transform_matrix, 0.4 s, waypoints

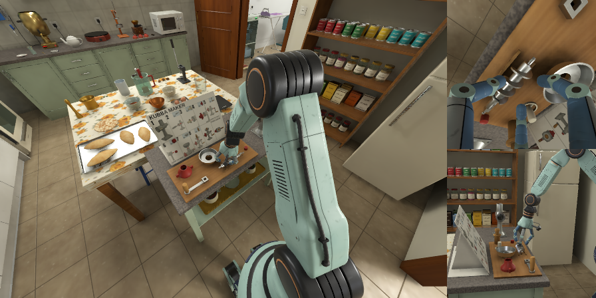R 490 -79 80, 22 3 -97, 91 34 22, 55, tips 0 -36 147, 31 18 147, -31 18 147. Base. Camera 41 173 731, 59 -31 -74, -47 -88 0
matrix: -0.342 0.913 0.223 0.490 0.938 0.344 0.030 -0.079 -0.049 0.220 -0.974 0.080; gripper: 0.055; thumb: 0.000 -0.036 0.147; index: 0.031 0.018 0.147; middle: -0.031 0.018 0.147
base: 0.000 0.000 0.000

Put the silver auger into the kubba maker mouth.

matrix: -0.348 0.911 0.223 0.497 0.936 0.349 0.037 -0.078 -0.044 0.221 -0.974 0.045; gripper: 0.056; index: 0.031 0.017 0.147; middle: -0.031 0.017 0.147
